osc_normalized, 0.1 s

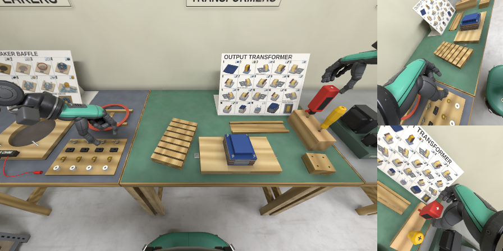R 588 -545 240, 0 0 -100, 99 10 0, 62, tips 15 8 124, 21 86 126, 4 86 125, -12 86 122, -27 88 109. L 401 264 165, -12 -12 -99, -71 70 1, 26, tips 15 -18 125, 15 -75 126, 6 -43 74, -10 -40 66, -22 -39 60. Base. Head 0 42. Camera 120 0 517, 68 0 -73, 0 -100 0

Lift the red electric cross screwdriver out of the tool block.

[0.004, -0.001, -0.004, 0.002, -0.011, -0.006, -0.29, 0.000, 0.000, 0.000, 0.000, 0.000, 0.000, 0.000, 0.000, 0.000, 0.000, 0.000, 0.000, 0.000, 0.000, 0.000, 0.000, 0.000, 0.000, 0.000, 0.000, 0.000, 0.46, 0.000, 0.000, 0.000, 0.000, 0.000, 0.000, 0.000, 0.000, 0.000, 0.000, 0.000, 0.000, 0.000, 0.000, 0.000, 0.000, 0.000, 0.000, 0.000, 0.000]
